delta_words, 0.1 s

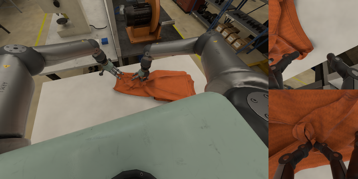R 75 699 445, -4 100 1, -98 -4 19, 0, tips 0 -10 146, 23 92 138, 0 6 149, -23 94 137. L -194 642 487, 14 98 16, -86 4 51, 61, tips 0 40 145, 23 -103 129, 0 -39 147, -23 -103 129. Base. Camera 738, 0 90 44, 100 0 0

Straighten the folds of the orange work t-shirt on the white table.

R right 0 open 1t500516493i500494504m500475486r500493504 L right 0 tipaway 0 open 1t500501500i500500500r500500500 B500500500
